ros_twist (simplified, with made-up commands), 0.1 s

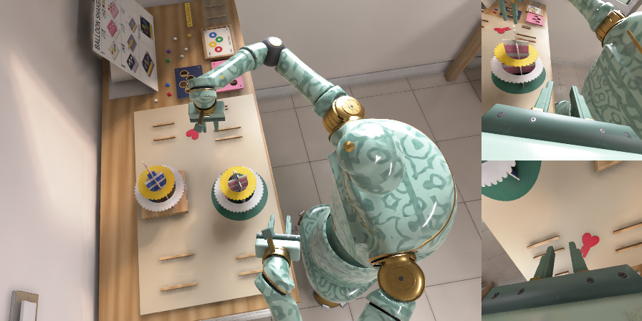R 532 -342 96, 0 2 -100, 99 -13 0, 29. L 375 34 166, -28 -82 -50, -96 26 11, 33. Base. Camera 499 306 1128, -4 -44 -90, -99 16 -3

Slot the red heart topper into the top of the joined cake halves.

right_twist: {linear: {x: 0.096, y: -0.144, z: -0.080}, angular: {x: -0.03, y: -0.01, z: -1.11}}
right_gripper: {position: 0.029}
left_twist: {linear: {x: 0.000, y: 0.000, z: 0.000}, angular: {x: 0.00, y: 0.00, z: 0.00}}
left_gripper: {position: 0.033}
cmd_vel: {linear: {x: 0.000, y: 0.000}, angular: {z: 0.00}}
